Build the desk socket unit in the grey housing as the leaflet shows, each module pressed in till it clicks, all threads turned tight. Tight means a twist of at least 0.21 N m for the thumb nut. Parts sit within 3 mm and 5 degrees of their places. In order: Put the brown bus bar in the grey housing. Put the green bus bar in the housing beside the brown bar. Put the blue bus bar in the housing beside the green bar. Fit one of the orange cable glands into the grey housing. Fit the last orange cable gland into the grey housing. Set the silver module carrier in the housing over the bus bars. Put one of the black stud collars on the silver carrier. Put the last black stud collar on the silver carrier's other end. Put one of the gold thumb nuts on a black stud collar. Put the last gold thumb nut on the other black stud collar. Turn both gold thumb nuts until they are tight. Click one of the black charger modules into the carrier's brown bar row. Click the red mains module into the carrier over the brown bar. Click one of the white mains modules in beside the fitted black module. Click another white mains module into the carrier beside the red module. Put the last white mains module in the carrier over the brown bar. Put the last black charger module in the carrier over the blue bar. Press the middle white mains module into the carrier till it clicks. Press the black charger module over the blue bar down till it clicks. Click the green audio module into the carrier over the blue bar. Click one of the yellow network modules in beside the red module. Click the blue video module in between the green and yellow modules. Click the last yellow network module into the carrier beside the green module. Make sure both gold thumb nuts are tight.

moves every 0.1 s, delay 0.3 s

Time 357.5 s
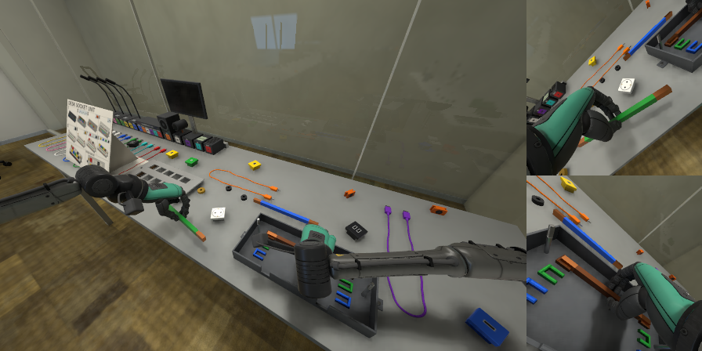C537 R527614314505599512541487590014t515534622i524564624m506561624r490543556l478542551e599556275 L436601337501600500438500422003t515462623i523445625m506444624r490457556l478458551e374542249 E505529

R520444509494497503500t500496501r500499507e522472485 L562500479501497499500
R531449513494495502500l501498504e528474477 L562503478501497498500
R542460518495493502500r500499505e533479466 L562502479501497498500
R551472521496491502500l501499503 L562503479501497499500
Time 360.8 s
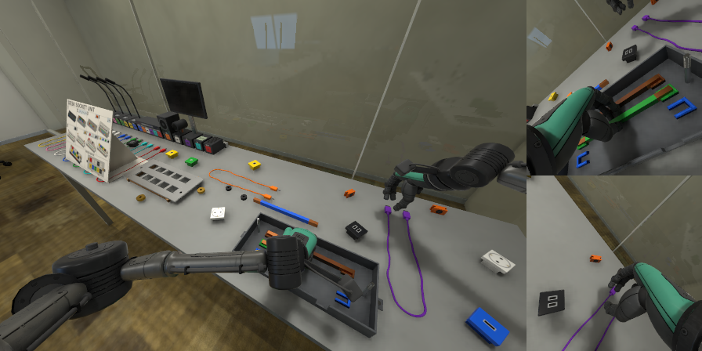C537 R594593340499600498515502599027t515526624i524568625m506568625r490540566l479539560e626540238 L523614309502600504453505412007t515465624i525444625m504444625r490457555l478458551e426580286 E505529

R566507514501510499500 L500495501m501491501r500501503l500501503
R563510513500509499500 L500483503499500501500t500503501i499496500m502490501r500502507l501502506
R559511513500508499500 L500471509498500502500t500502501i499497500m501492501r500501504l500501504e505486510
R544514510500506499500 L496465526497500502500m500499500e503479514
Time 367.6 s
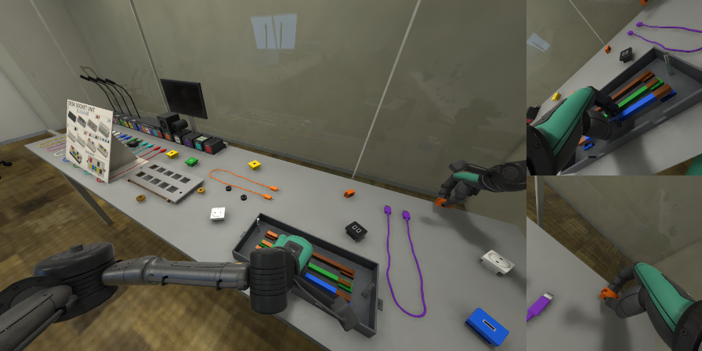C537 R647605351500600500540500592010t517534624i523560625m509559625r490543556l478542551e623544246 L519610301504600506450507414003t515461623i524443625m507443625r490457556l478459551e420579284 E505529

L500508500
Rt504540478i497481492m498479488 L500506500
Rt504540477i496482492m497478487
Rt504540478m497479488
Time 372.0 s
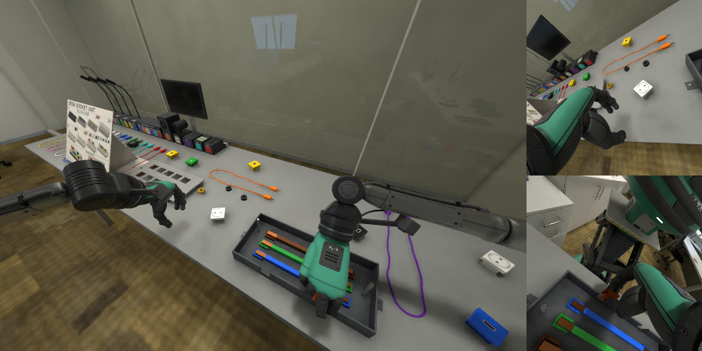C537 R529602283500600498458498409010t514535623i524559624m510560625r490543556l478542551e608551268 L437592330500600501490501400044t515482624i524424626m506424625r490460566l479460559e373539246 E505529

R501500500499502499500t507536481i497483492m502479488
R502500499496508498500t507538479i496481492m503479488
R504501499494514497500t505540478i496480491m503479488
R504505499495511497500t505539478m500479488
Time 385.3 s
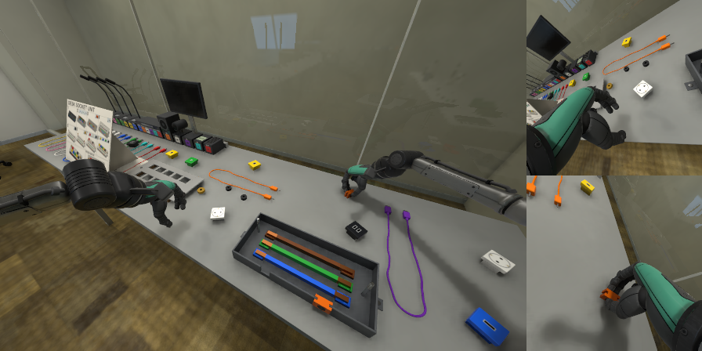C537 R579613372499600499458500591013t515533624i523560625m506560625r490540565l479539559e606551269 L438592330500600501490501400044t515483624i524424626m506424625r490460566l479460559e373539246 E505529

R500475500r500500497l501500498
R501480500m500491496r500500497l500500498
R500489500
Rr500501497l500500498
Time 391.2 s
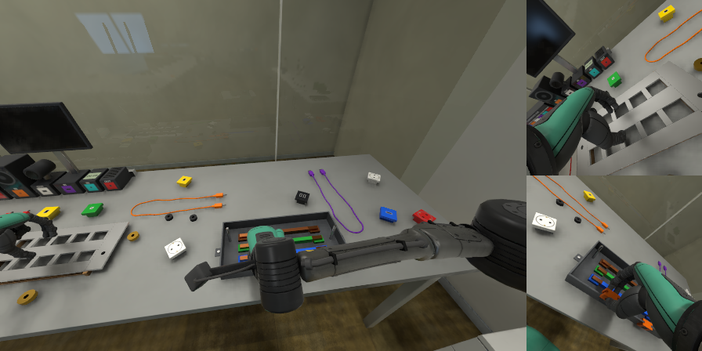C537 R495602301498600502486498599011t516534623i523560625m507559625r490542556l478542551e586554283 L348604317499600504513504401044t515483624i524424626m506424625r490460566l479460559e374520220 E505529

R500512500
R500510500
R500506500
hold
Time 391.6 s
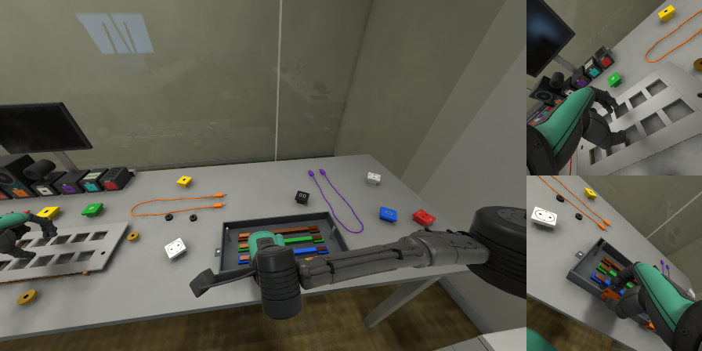C537 R495607301497600502486497599011t515534623i524560625m507560625r490543556l478542551e586557282 L348604317499600504513504401044t515483624i524424626m506424625r490460566l479460559e374520220 E505529

hold
hold
R500502500t501510497i499496499m499495498 L503503488
Rt500501500i500500501m500500501 L506505478500500499500
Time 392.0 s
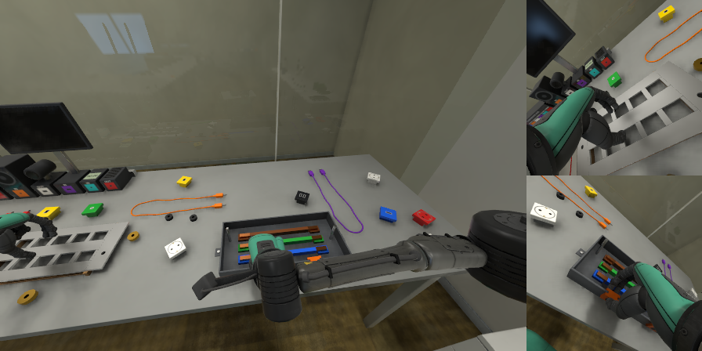C537 R495609301497600503486497599011t515534623i524560625m507559625r490543556l478542551e586558282 L348604317499600504513504401044t515483624i524424626m506424625r490460566l479460559e374520220 E505529

Rt500499500i500501500m500501500 L505509481
Rt500499500i500502500m500502500 L502511493
R500501500t500498499i500502499m500502499 L500512500
R500499500t500498500i500503500m500503500 L500509501
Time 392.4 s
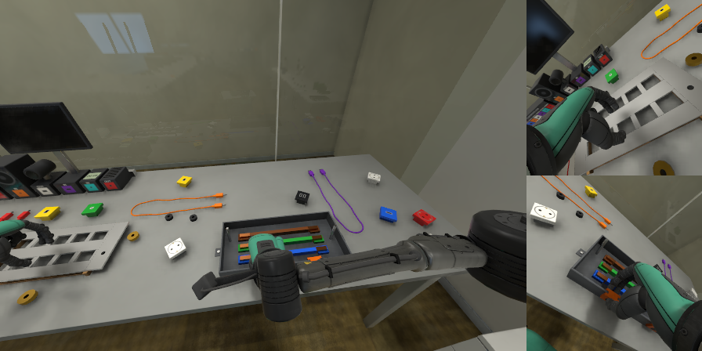C537 R495609301497600503486497599013t515533624i524561626m506560625r490543556l478542551e586558282 L349606311500600504513504401044t515483624i524424626m506424625r490460566l479460559e375518217 E505529

R500497500t500497500i500503500 L500506500
R501494500i500503500m500504500r500499502l500499501e501494501 L500505499
R504485502t500498501m500503500r500499504l501498505e503490501
R509476506499501499500t500496501i500503500m500504500r500497505l500498504e508485500
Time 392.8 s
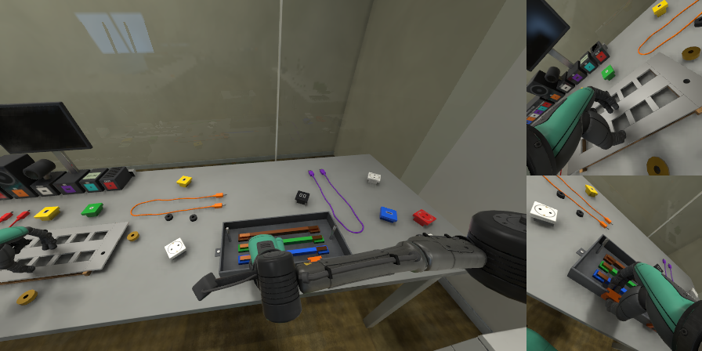C538 R495610301497600502486497599018t515530623i524563625m506563625r490543556l478542551e586558282 L350610310500600504513504401044t515483624i524424626m506424625r490460566l479460559e375519216 E505529

R522470515498502499500t500494501i500505501m500505501r500498506l501498504e521482494 L500504500
R536468524498503499500i500505500m500504500r500500504l501499504e533479486
R547473530499503499500i500503500r500500504l501500504e541480478
R551478534500504500500r500500502e540484472
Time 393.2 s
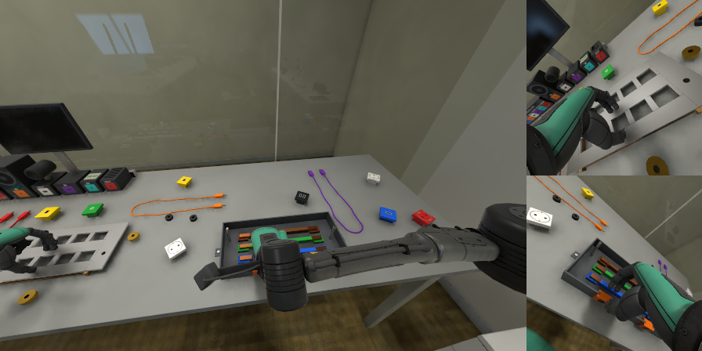C537 R498603303498600502487498599026t515527624i524567625m507567625r490541561l478540555e588555282 L349611311500600504513504401044t515482624i524424626m506424625r490460566l479460559e374520217 E505529

R552482535500504500500r500500502e537486470 Lt499501501
R552484535500504500500r500500501l500500501e532487470
R552485534500504500500e526488472
R553484534500504500500
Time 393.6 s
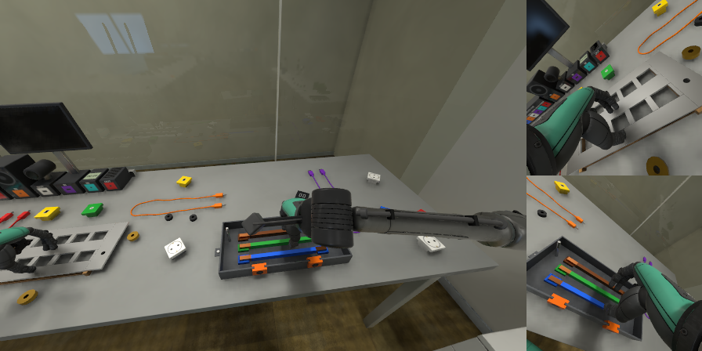C537 R517593315498600501492499600033t515523625i524571625m507571625r490540565l479539559e602547274 L349610311500600503513503401044t515482624i524424626m506424625r490460566l479460559e374520217 E505529

R553484534500504500500
R553484535500504500500 Lt499501500
R552484535500504499500
R552485534500504499500
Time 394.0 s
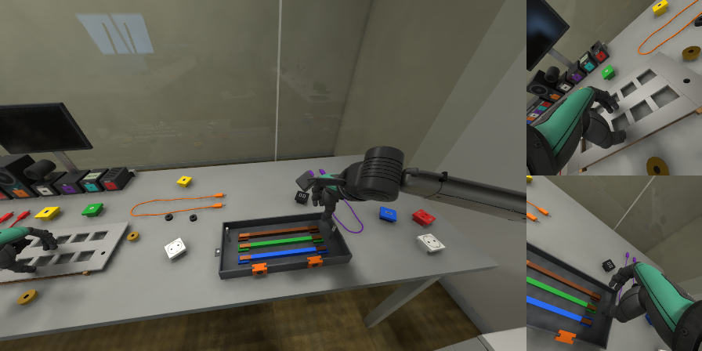C537 R539586329498600500497500600033t515523625i524571625m507571625r490540566l479539560e614542262 L349610311500600504513503401044t515482625i524424626m506424625r490460566l479460559e374520217 E505529

R552484534500505500500
R552485534500505500500e502493497 Lt499501500
R550484533500504500500e499492502
R547485531501504499500
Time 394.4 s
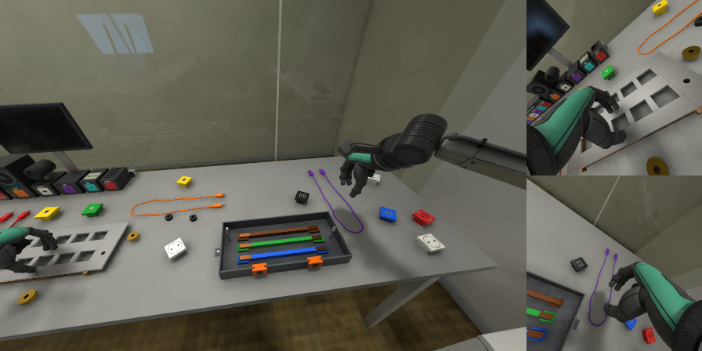C537 R560580343499600500503500600033t515523625i524571625m507571625r490540566l479539560e618540256 L349610311500600504513503401044t515483625i524424626m506424625r490460566l479460559e374520217 E505529

R538488525
R527492518501502500500
R514496510
R504498504
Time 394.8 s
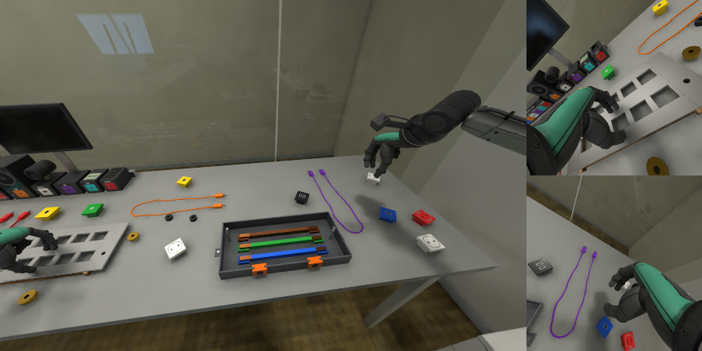C537 R581574357499600500509500600033t515523625i524571625m507571625r490540566l479539560e618538256 L349611311500600504513504401044t515483624i524424626m506424625r490460566l479460559e374520217 E505529

hold
hold
hold
L500500499
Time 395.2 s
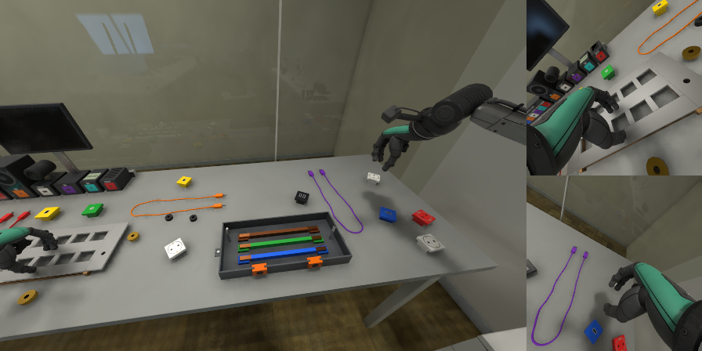C537 R586573360498600501510500600033t515523625i524571625m507571625r490540566l479539560e617537258 L349611311500600504513503401044t515483624i524424626m506424625r490460566l479460559e374520217 E505529

L500496502
L498494514t500502500
L496495524t501500500
L497498520
L499500509
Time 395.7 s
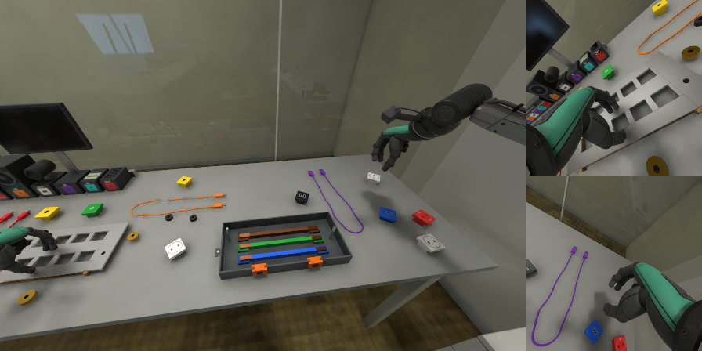C537 R586573360498600501510499600033t515523625i524571625m507571625r490540566l479539560e618537257 L350610311500600503513503401044t514483625i524424626m506424625r490460566l479460559e374520217 E505529

L500505501t500499500
L500510499
L500511499
L500509500
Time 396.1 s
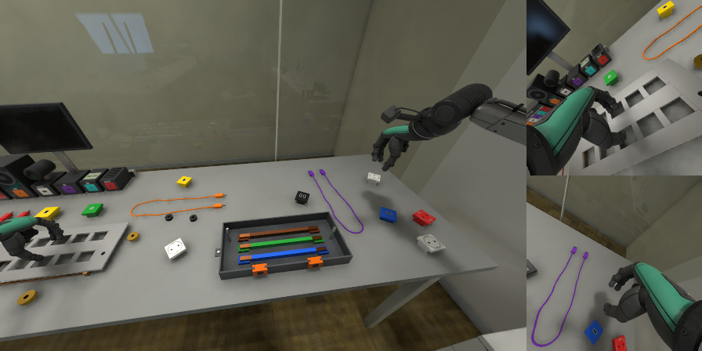C537 R586573360498600501510499600033t515523625i524571625m507571625r490540566l479539560e618537257 L349609318500600503513503401045t515483625i524424626m506424625r490460566l479460559e373522222 E505529

L500506500
L500503500
hold
hold
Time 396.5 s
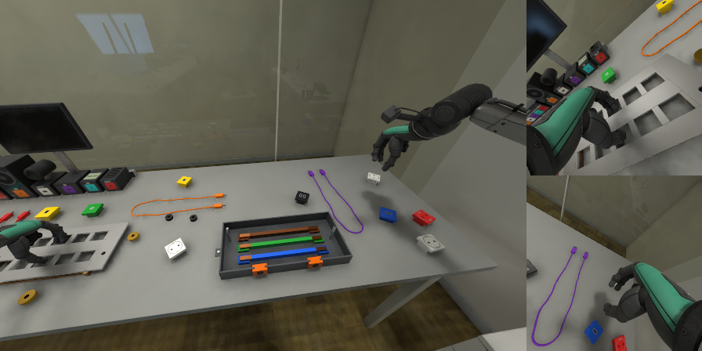C537 R586573360498600501510499600033t515523625i524571625m507571625r490540566l479539560e618537257 L349613318500600504513504401044t515483625i524424626m506424625r490460566l479460559e373523223 E505529

Lt500497500i500503500m500503500
Lt500491500i500509500m500508500
Lt500497500i500502500m500501500
Lt501488498i499506499m500505499r500500499l500500499
Lt500497500i500505500m500504500r500500501l500501500
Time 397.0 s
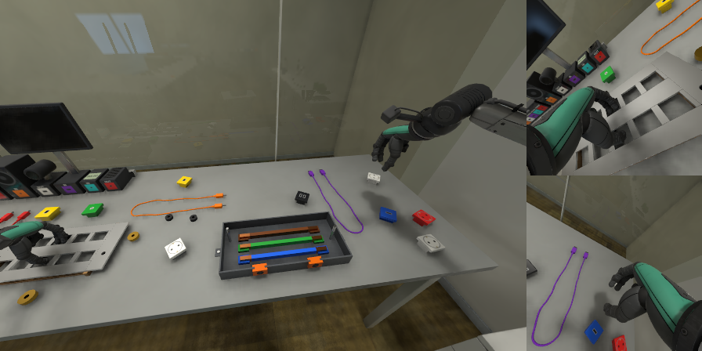C537 R586573360498600501510499600033t515523625i524571625m507571625r490540566l479539560e618537257 L348614318500600504513504401043t515482625i524424626m506424625r490460566l479460559e373524223 E505529

Lt500499500i500505500r500500501
Lt500496499i500502499m500501499
Lt501484496i499506498m500505498r500500497l501499498
Lt502473491i499510497m500509496
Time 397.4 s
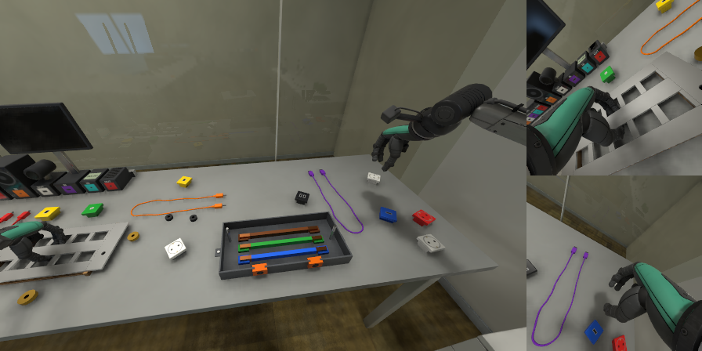C537 R586573360498600501510499600033t515523625i524571625m507571625r490540566l479539560e618537257 L349614318500600504513504401030t515475624i523430625m506430625r490460565l478461559e373524223 E505529

Lt503472491i498513497m500511496l501499497
Li498514496m499513495r500500497
Ll500500498
Lt503473491r500500497l500500498
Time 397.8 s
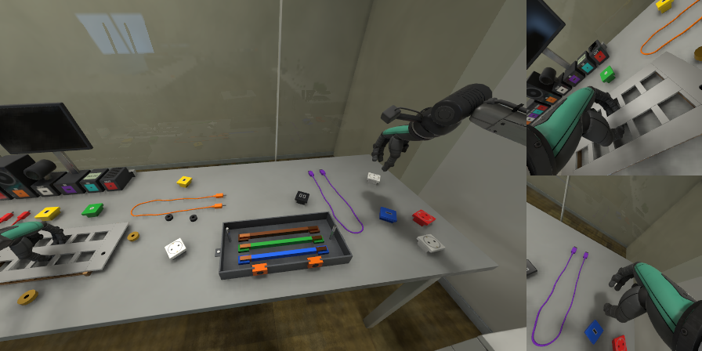C537 R586573360498600501510499600033t515523625i524571625m507571625r490540566l479539560e618537257 L349614318500600504513504401027t515473624i524431625m506431625r490460563l479460557e373524223 E505529

Lr500500497l500500498
hold
Lr500499497l500499498
hold
L500499500
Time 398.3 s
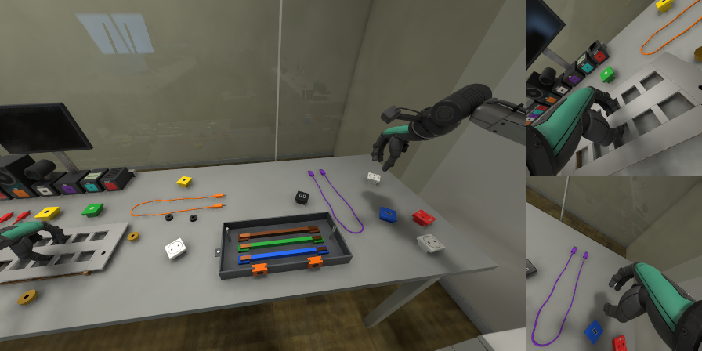C537 R586573360498600501510499600033t515523625i524571625m507571625r490540566l479539560e618537257 L349614318500600504513504401027t515473624i523431625m505431625r491460559l479460554e373524223 E505529

L500497500r499499498l500499498
L500493500
L500487500500500500500
L500481500
L500479500
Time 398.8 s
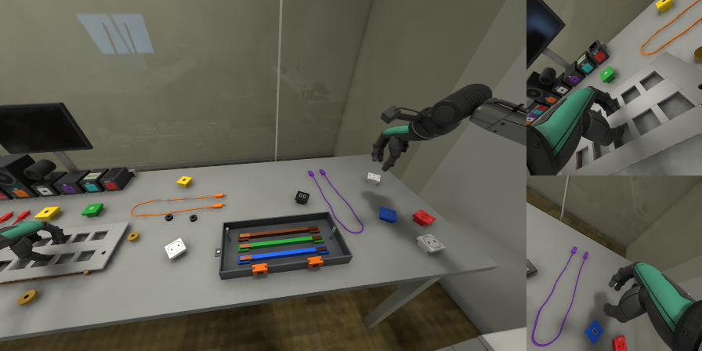C537 R586573360498600501510499600033t515523625i524571625m507571625r490540566l479539560e618537257 L349614317500600503513503401027t515473624i523431625m505431625r490458557l478459551e373524223 E505529

L500480499
L500486500
hold
hold
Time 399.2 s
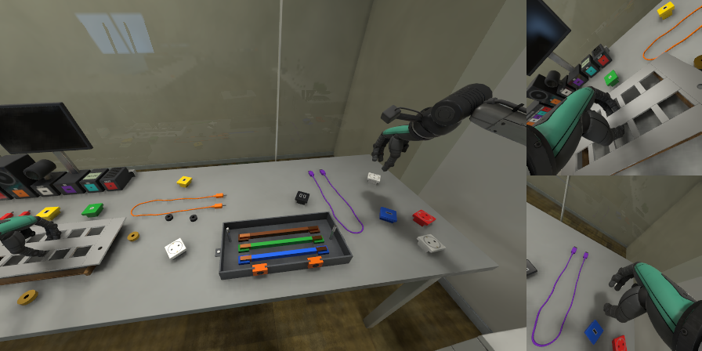C537 R586573360498600501510499600033t515523625i524571625m507571625r490540566l479539560e618537257 L349607318500600504513503401027t516473624i523431625m505431625r490458556l478458551e373522221 E505529

hold
L514497500500508500500
L528495500500516500500
L543493501500523500500t501473490m500512496r500499500
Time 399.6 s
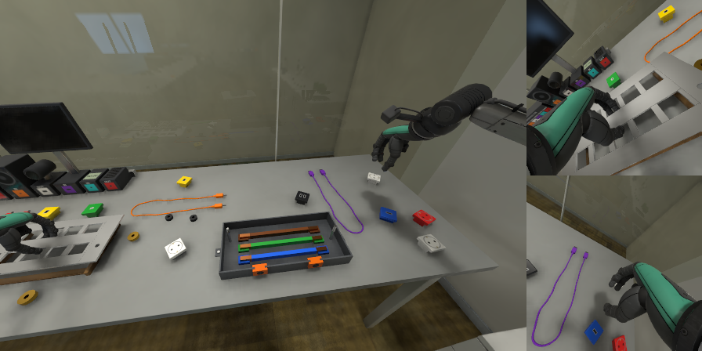C537 R586573360498600501510499600033t515523625i524571625m507571625r490540566l479539560e618537257 L349605318500600503513503401027t516473624i523431625m505431625r490458556l478458551e374521220 E505529

L549493500500527500500
L553492501500530500500
L554492501500531500500
L554493501500531499500
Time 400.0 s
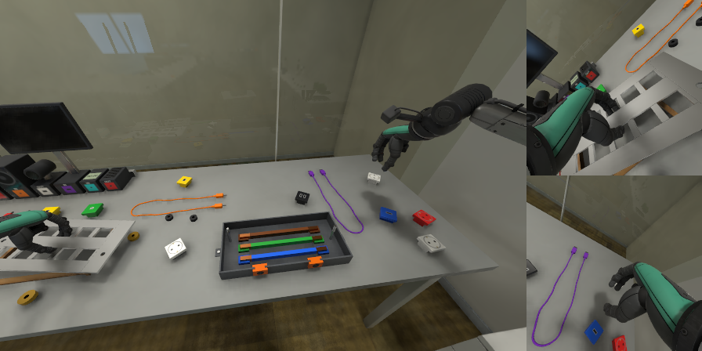C537 R586573360498600501510499600033t515523625i524571625m507571625r490540566l479539560e618537257 L361604318501600503489503401027t516473624i523431625m505431625r490458556l478458551e374522219 E505529

L554493501500530499500
L554493501500530499500
L554493502500530500500
L553493502500530500500
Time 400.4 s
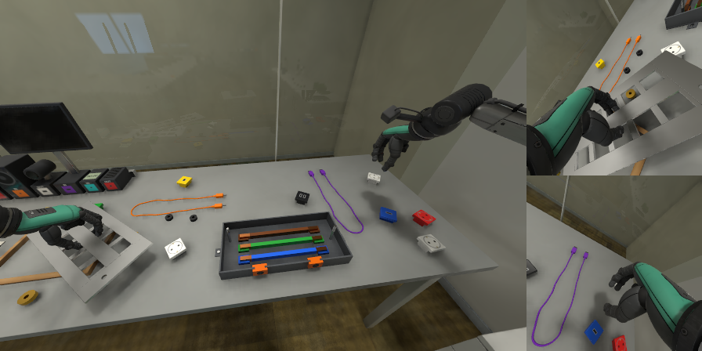C537 R586573360498600501510499600033t515523625i524571625m507571625r490540566l479539560e618537257 L383602318502600503449503414027t515473624i523431625m506431625r490457556l478458551e373526219 E505529

L553492501500530500500
L553492501500530499500
L554493501500530499500
L554493502500530500500
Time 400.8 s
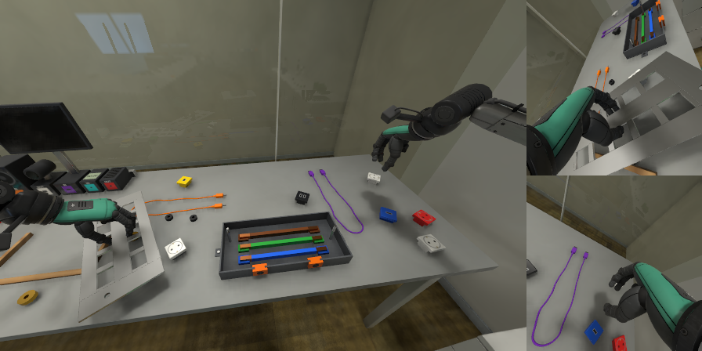C537 R586573360498600501510499600033t515523625i524571625m507571625r490540566l479539560e618537257 L405600319503600502418503443027t515473624i523431625m506431625r490457556l478458551e372530226 E505529

L554493502500530500500
L553493501500529500500
L553493501500529500500
L553492501500530500500
